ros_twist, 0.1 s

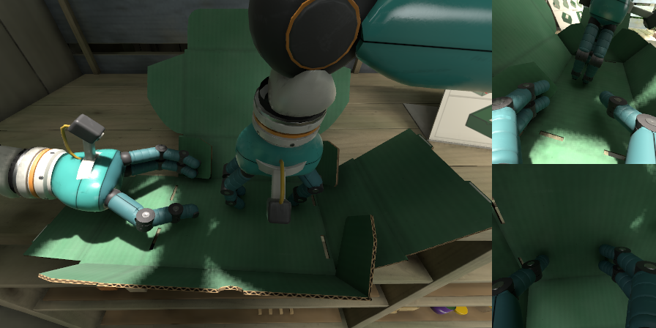R 383 -32 801, 21 2 -98, 5 100 4, 65, tips 0 -42 146, 12 40 147, -12 40 146. L 386 85 821, 17 -93 -34, -98 -18 0, 65, tips 0 42 145, 12 -40 147, -12 -40 146. Base. Head 0 42. Camera 190 0 1041, 74 0 -67, 0 -100 0

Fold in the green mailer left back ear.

right_twist: {linear: {x: 0.000, y: 0.000, z: 0.000}, angular: {x: 0.00, y: 0.00, z: 0.00}}
right_gripper: {position: 0.070}
right_thumb: {thumb_x: 0.000, thumb_y: 0.000, thumb_z: 0.000}
right_index: {index_x: 0.000, index_y: 0.000, index_z: 0.000}
right_middle: {middle_x: 0.000, middle_y: 0.000, middle_z: 0.000}
left_twist: {linear: {x: -0.035, y: 0.127, z: 0.013}, angular: {x: -0.02, y: 0.00, z: 0.17}}
left_gripper: {position: 0.066}
left_thumb: {thumb_x: 0.000, thumb_y: 0.000, thumb_z: 0.000}
left_index: {index_x: 0.000, index_y: 0.000, index_z: 0.000}
left_middle: {middle_x: 0.000, middle_y: 0.000, middle_z: 0.000}
cmd_vel: {linear: {x: 0.000, y: 0.000}, angular: {z: 0.00}}
head: {pan: 0.00, tilt: 0.00}
